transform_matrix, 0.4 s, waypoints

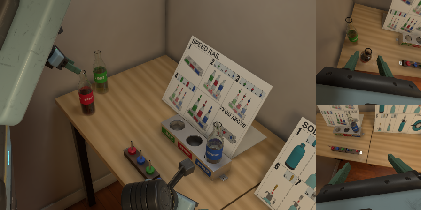R 443 -50 1072, 50 42 -76, 65 -76 0, 110. L 272 681 995, 63 19 -75, 29 -96 0, 53. Base. Camera 247 -536 1794, 21 74 -64, 96 -28 0
right matrix: 0.579 0.647 0.497 0.443 0.493 -0.763 0.418 -0.050 0.649 0.003 -0.760 1.072; gripper: 0.110
left matrix: 0.722 0.287 0.629 0.272 0.216 -0.958 0.190 0.681 0.657 -0.002 -0.754 0.995; gripper: 0.053
base: 0.000 0.000 0.000

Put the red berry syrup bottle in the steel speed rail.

right matrix: 0.579 0.647 0.496 0.443 0.493 -0.763 0.418 -0.050 0.649 0.003 -0.761 1.071
left matrix: 0.722 0.287 0.630 0.304 0.216 -0.958 0.190 0.692 0.658 -0.001 -0.753 0.942; gripper: 0.046
